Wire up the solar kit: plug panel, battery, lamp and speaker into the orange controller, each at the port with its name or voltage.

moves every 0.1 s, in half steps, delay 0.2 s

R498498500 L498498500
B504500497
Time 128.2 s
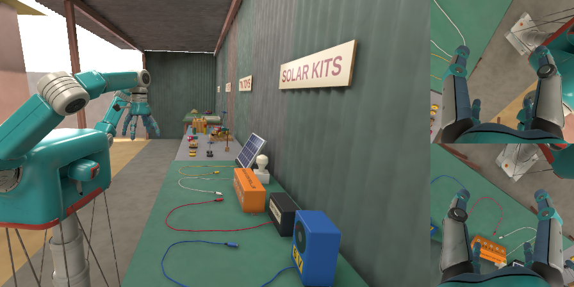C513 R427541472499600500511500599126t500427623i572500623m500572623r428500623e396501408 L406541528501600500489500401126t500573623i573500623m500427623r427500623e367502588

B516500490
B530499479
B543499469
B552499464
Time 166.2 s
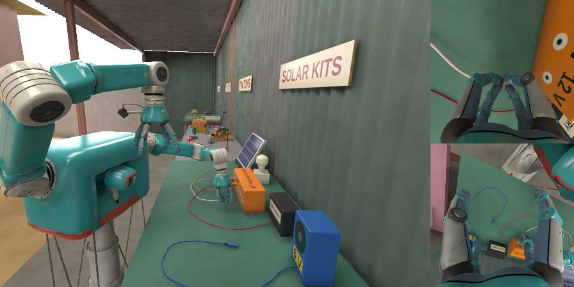C513 R455541418499600500531500595126t500427623i572500623m500572623r428500623e413501360 L515621496516599501565489575009t500514623i510500620m500491621r484500623e480582561

L530496504500498498500
L534496504
L530496502
L522496501
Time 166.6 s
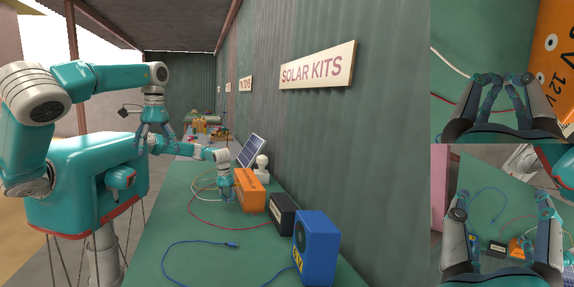C513 R455541418499600500531500595126t500427623i572500623m500572623r428500623e413501360 L521621496516599501565489575009t500514623i510500620m500491621r484500623e481581559

L516498501
L512498501
L512496501500500498500
L512494501502500494500
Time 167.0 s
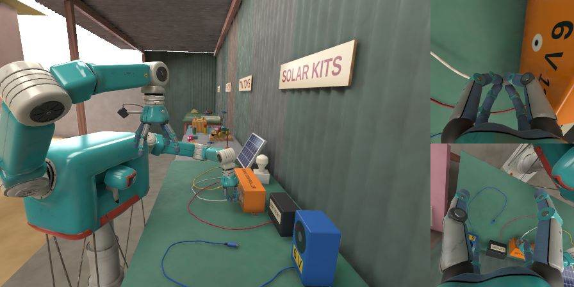C513 R455541418499600500531500595126t500427623i572500623m500572623r428500623e413501360 L525621496516599501565489575009t500514623i510500620m500491621r484500623e482581558

L514494501502500492500
L520494503
L526496504
L526496504500498494500
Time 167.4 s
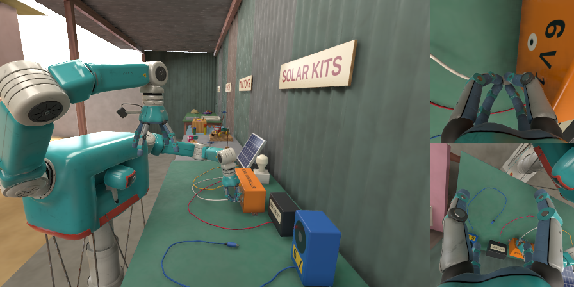C513 R454541418500600500531500595126t500427623i572500623m500572623r428500623e413501360 L526621496519598501565487575009t500514623i510500620m500491620r484500623e482581557

L522498505500498494500
Lt500485489i476500481r519500485
Lm500527478
hold
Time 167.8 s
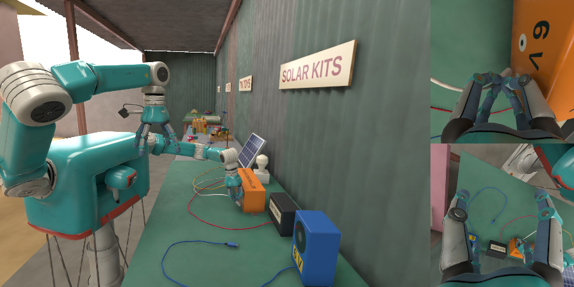C513 R455541418499600500531500595126t500427623i572500623m500572623r428500623e414501360 L529621496520598501564486575001t500505619i511500620m500491621r495500617e482580557

Lt500485489
hold
Lm500527478
hold
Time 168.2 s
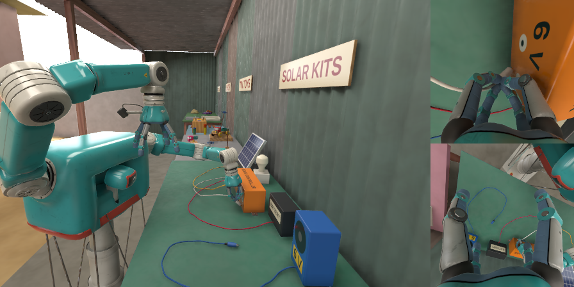C513 R455541418499600500531500595126t500427623i572500623m500572623r428500623e413501360 L529621497520598501564486575000t500505619i511500620m500491621r495500617e482580557

hold
hold
hold
hold
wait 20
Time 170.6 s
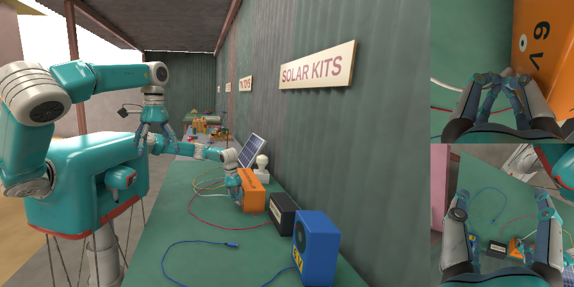C513 R455541418499600500531500595126t500427623i572500623m500572623r428500623e413501360 L529620497520598501564486575001t500505619i511500620m500491621r495500617e482580557

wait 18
L500498500
L492500500
L482502499
L484500499500500500500
hold
hold
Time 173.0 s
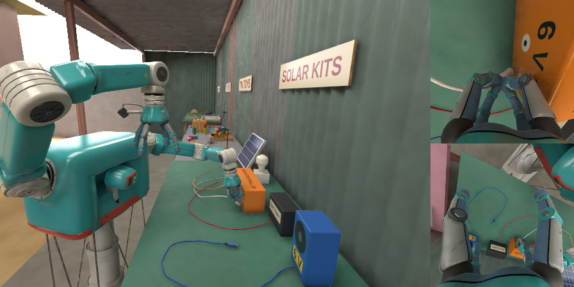C513 R455541418499600500531500595126t500427623i572500623m500572623r428500623e413501360 L527621496521598501564485575000t500505619i510500620m500491621r495500617e482581558

L490500501
L480504499
L470506500
L466510500500500502500
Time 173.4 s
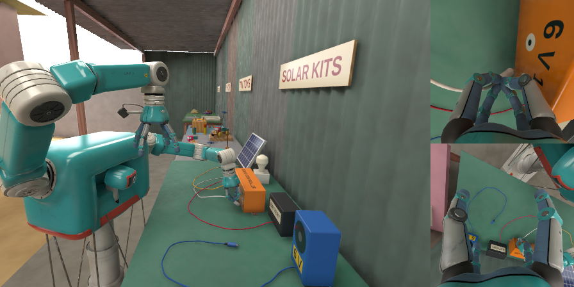C513 R455541418499600500531500595126t500427623i572500623m500572623r428500623e413501360 L525621496520598501564486575000t500505619i510500620m500491621r495500617e481581559

L464514500
L462520502500500504500
L464520502
L466520502
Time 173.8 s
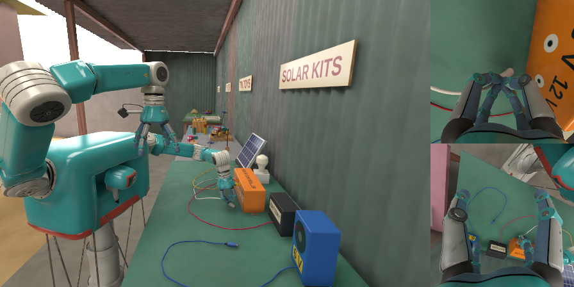C513 R455541418499600500531500595126t500427623i572500623m500572623r428500623e413501360 L519625496520598501564486575000t500505619i510500620m500491621r495500617e480584561

L472518502498500502500
L476514501m500528477
L478512501500502504500
L484508501
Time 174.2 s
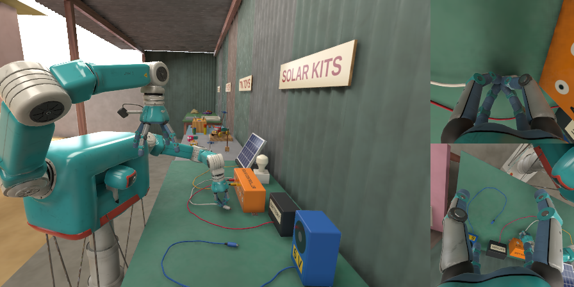C513 R455541418499600500531500595126t500427623i572500623m500572623r428500623e413501360 L512628496519598501564487576002t500506619i509500620m500490622r496500617e478586563

hold
L496500500i478500483m500527478
hold
hold
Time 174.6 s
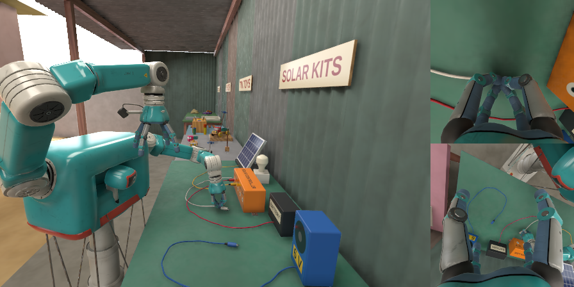C513 R455541418499600500531500595126t500427623i572500623m500572623r428500623e413501360 L510630496518598501565488575000t500506619i508500619m500492621r496500617e477587563

hold
L500500502
hold
L498498500500500500500
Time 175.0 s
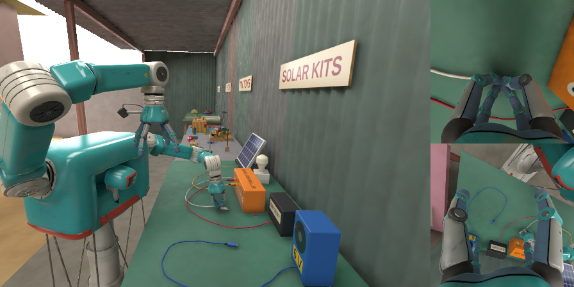C513 R455541418499600500531500595126t500427623i572500623m500572623r428500623e413501360 L510630496518598501565488575000t500506619i508500619m500492621r496500617e477587563

hold
hold
hold
hold
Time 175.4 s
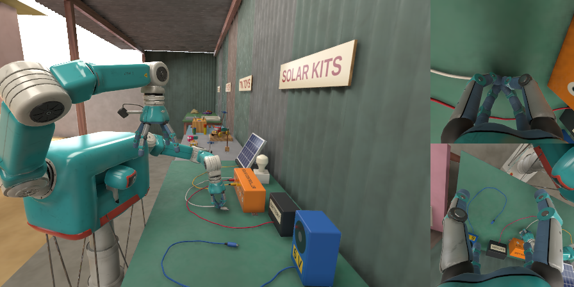C513 R455541418499600500531500595126t500427623i572500623m500572623r428500623e413501360 L510630496518598501565488575000t500506619i508500619m500492621r496500617e477587564

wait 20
Lt500489493i483500487m500522483r514500490
L500496502t500506500i500500497m500503495r496500500
Lt500519503i520500503m500480501r476500505
L498496500t500524504i527500504m500474502r469500506
L498494500t500523504i526500505m500474504
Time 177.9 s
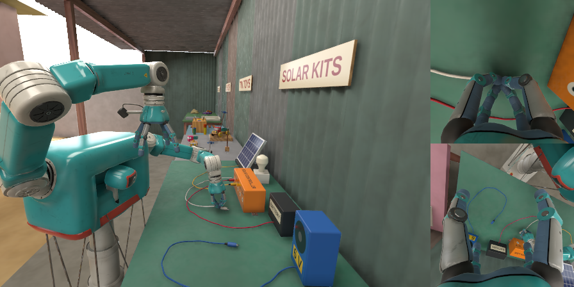C513 R455541418499600500531500595126t500427623i572500623m500572623r428500623e413501360 L510630496518598501565488575004t500509619i508500618m500491620r495500617e477586564

L500492500i515500502m500485502r480500504
L500490500r487500502
L500488500t500502500i502500500r496500501
L498486502500502500500r501500500
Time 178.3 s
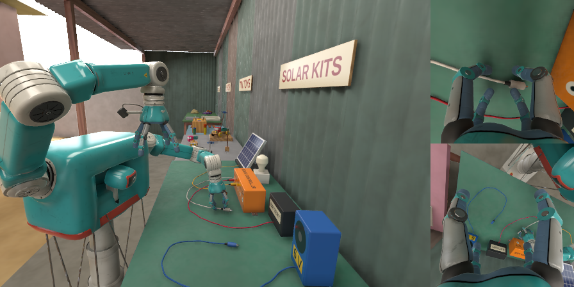C513 R455541418499600500531500595126t500427623i572500623m500572623r428500623e413501360 L510629496518598501565488575053t500533624i534500623m500467623r466500623e477586563

L500486504500506500500
L502488504500508500500
L502488504500510500500
L502490506500510500500
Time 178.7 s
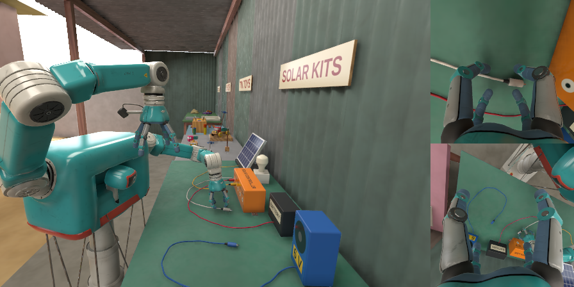C513 R455541418499600500531500595126t500427623i572500623m500572623r428500623e413501360 L510627497517598501567488573055t500534623i535500623m500466623r464500624e478585564

L502492506500510500500
L502494506
hold
hold
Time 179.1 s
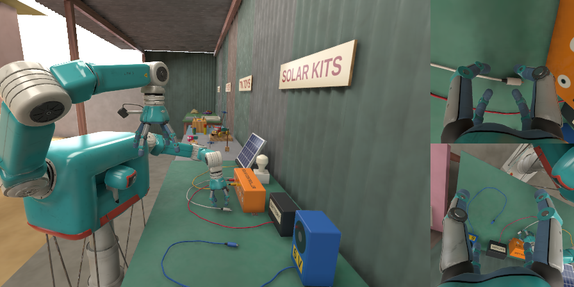C513 R455541418499600500531500595126t500427623i572500623m500572623r428500623e413501360 L511625498517598499572488568055t500534623i535500623m500466623r465500623e477583565

hold
L500498498500502500500t500494500i492500500m500508500r509500500
L502500494500508500500i489500500m500510500r511500500
L504502492500512500500t500494500m500505500r506500500
L504502492500512500500t500494500i495500500m500505500r506500500
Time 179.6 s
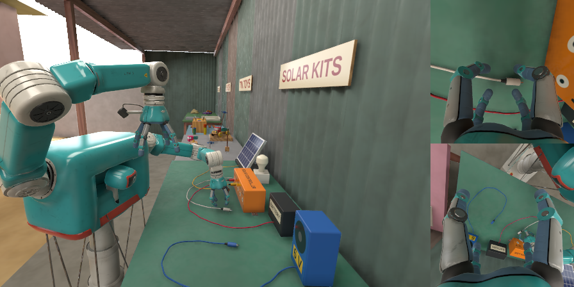C513 R455541418499600500531500595126t500427623i572500623m500572623r428500623e413501360 L511625498517599499573488567050t500532623i532500623m500468623r468500624e478583565

L504502494500512498500t500496499i496500499m500505499r506500499
L504502494500514498500t500490496i488500495m500515495r515500494
L502502492500514500500t500497499i496500499m500504499r505500498
L502502492500512500500t500500501i502500501m500498501r497500501
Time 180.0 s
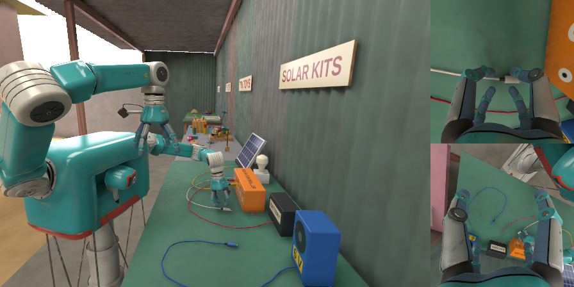C513 R455541418499600500531500595126t500427623i572500623m500572623r428500623e413501360 L512626496518598498579487560036t500525623i524500623m500476623r477500623e478584564

L504504492500512500500
L504504492500512500500t500502501
L502504494500510500500
L502504496
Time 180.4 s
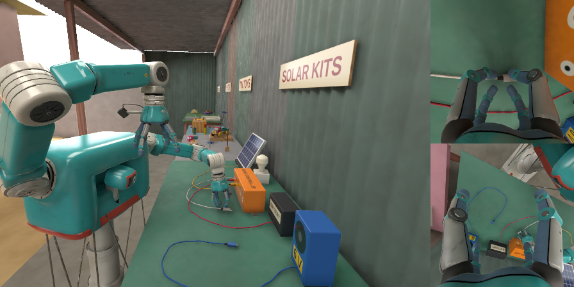C513 R455541418499600500531500595126t500427623i572500623m500572623r428500623e413501360 L513627494517598496584487552033t500523623i523500623m500477623r477500623e479584563

L500506498
L500508500
L498510500
L498508500
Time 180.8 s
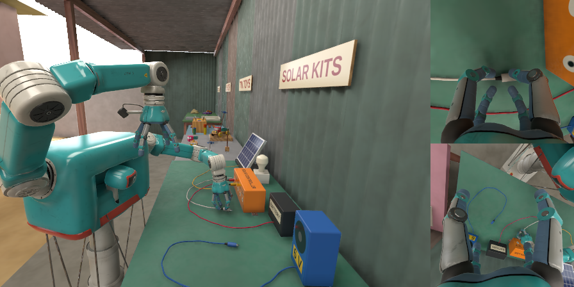C513 R455541418499600500531500595126t500427623i572500623m500572623r428500623e413501360 L514629493517598496586487549034t500524623i524500623m500476623r476500623e479585562

L498508500
L498508500
L498506502
L498496502
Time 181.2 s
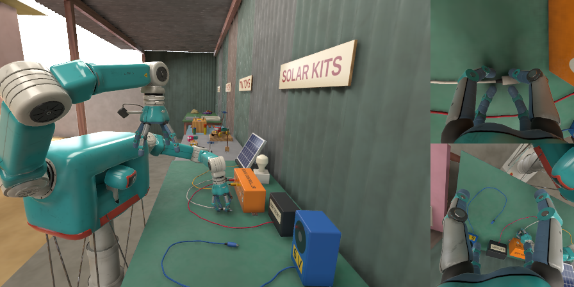C513 R455541418499600500531500595126t500427623i572500623m500572623r428500623e413501360 L514631493517598496586487550034t500524623i524500623m500477623r476500623e478586562

Li501500501
L500498500
hold
L498498500
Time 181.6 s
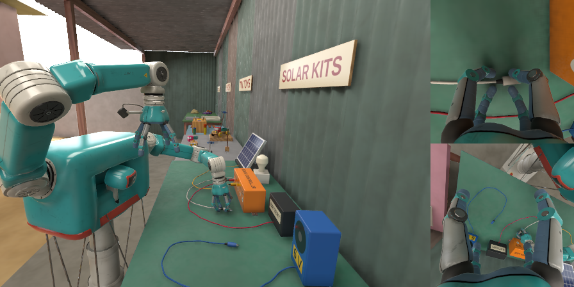C513 R455541418499600500531500595126t500427623i572500623m500572623r428500623e413501360 L514631493517598496586488550034t500524623i524500623m500476623r476500623e478586562

hold
Lt500495500i495500500m500505500r505500500
hold
L498500500i495500500m500505500r505500500
Lt500495500i495500500m500505500r506500500
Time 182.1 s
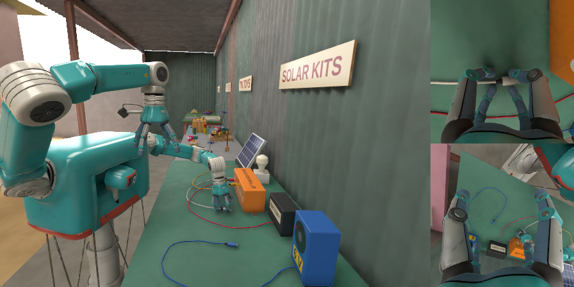C513 R455541418499600500531500595126t500427623i572500623m500572623r428500623e413501360 L514631493517598496586487550030t500522623i522500623m500478623r478500623e478586562

Lt500495500i495500500m500505500r505500500
Lt500499500i495500500m500505500r501500500
Lt500501500i495500500m500505500
Li495500500m500505500
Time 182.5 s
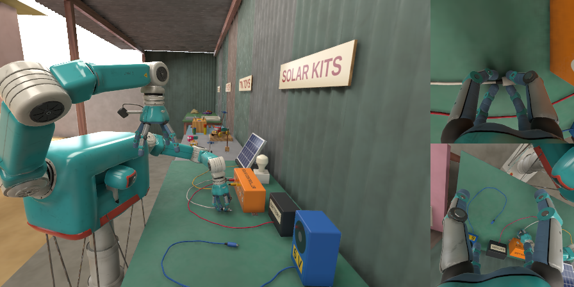C513 R455541418499600500531500595126t500427623i572500623m500572623r428500623e413501360 L514631493517598496586487550020t500517624i517500623m500483623r482500624e478586562

Li495500500m500505500
Li494500500m500501500
Lt500493497i492500496m500508496r510500496
Lt500484492i479500486m500521486r523500487
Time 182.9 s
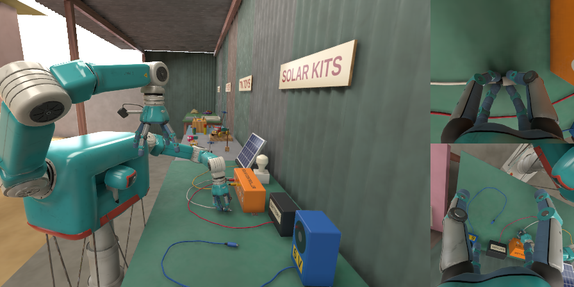C513 R455541418499600500531500595126t500427623i572500623m500572623r428500623e413501360 L514631493517598496586487550018t500519624i512500624m500487624r481500624e478586562

Lt500477486i469500475m500531476r533500478
Lt500477486i468500474m500532474r533500476
Lt500478486i469500475
Li470500475
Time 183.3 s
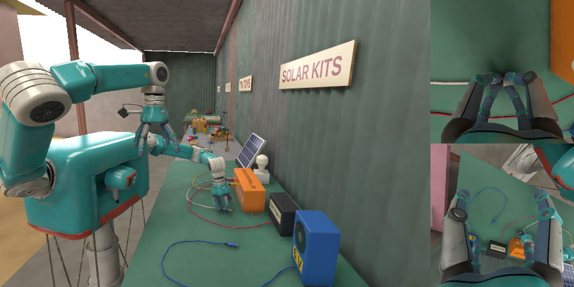C513 R455541418499600500531500595126t500427623i572500623m500572623r428500623e413501360 L514631493517598496586487550012t500515622i510500622m500489622r484500623e478586562

hold
L500500500
hold
hold
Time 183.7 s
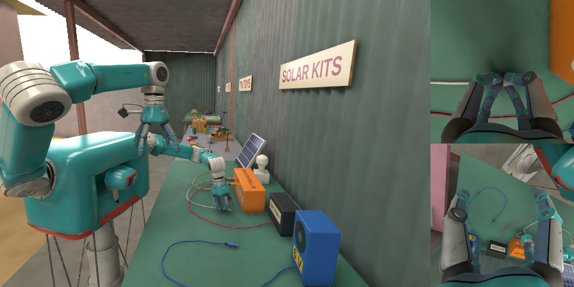C513 R455541418499600500531500595126t500427623i572500623m500572623r428500623e413501360 L514631493517598496586487550012t500514622i509500622m500489622r484500623e478586562

hold
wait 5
L500484502500490500500
L500470502500478500500
L502462504500470500500
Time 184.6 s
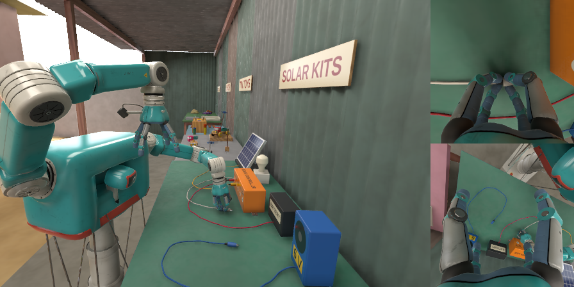C513 R455541418499600500531500595126t500427623i572500623m500572623r428500623e413501360 L514631493517598496585487552012t500514622i509500622m500489622r484500623e478586562

L502460506500468500500
L507460510500468500500
L507466512500472500500
L505480510500482500500
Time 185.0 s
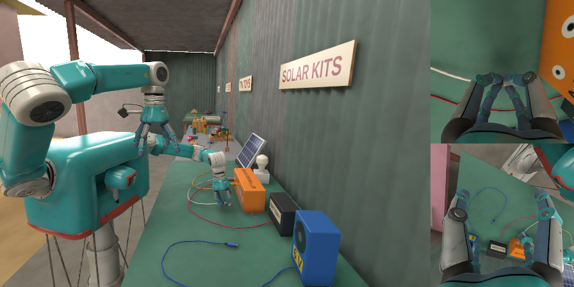C513 R455541418499600500531500595126t500427623i572500623m500572623r428500623e413501360 L515623495518598500571487570012t500514622i509500622m500489622r484500623e480583561

L502490504
hold
hold
hold
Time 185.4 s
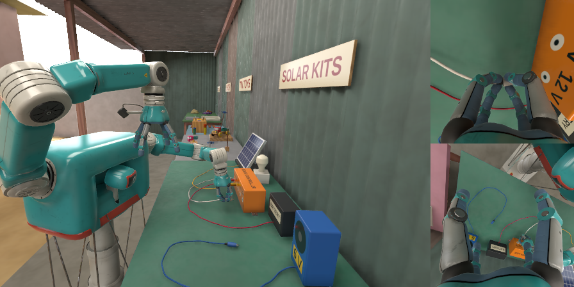C513 R455541418499600500531500595126t500427623i572500623m500572623r428500623e413501360 L516621496517598501565488575012t500514622i509500622m500489622r484500623e480582561

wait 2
L516498503
L534498502
L538498502
L532498502
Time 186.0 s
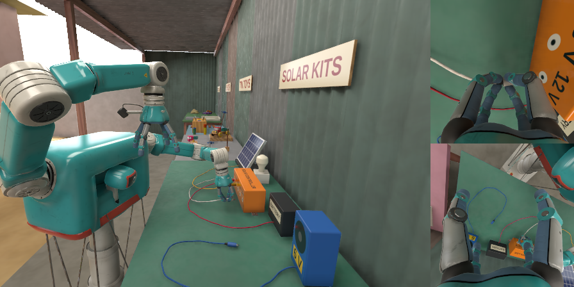C513 R455541418499600500531500595126t500427623i572500623m500572623r428500623e413501360 L519621496517598501565488575012t500514622i509500622m500489622r484500623e481582560

L522496503
L516496501
L512498501500498498500
L512496501500500496500
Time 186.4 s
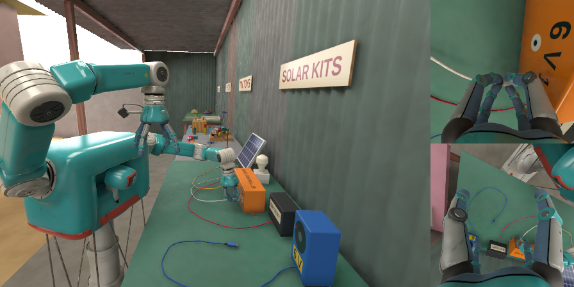C513 R455541418499600500531500595126t500427623i572500623m500572623r428500623e413501360 L525621496517598501565488575012t500514622i509500622m500489622r484500623e482581558

L512494501500500492500
L516494501499500488500
L518496503501500488500
L520496503
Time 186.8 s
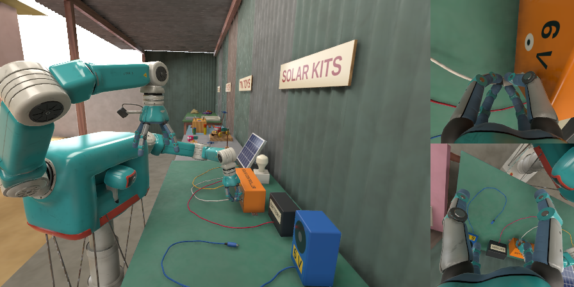C513 R455541418499600500531500595126t500427623i572500623m500572623r428500623e413501360 L527620496522598501564485575012t500514622i509500622m500489622r484500623e482581558

L520496503500498494500
hold
hold
hold
